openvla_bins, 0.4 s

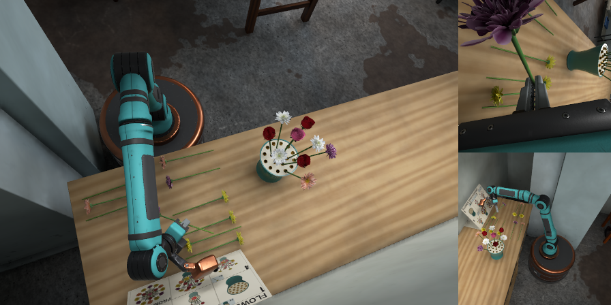R -145 237 978, 30 -23 93, 55 -75 -37, 4. Base. Camera 1968, 11 -37 -92

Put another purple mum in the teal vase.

194 83 124 194 119 205 14 128 128 128
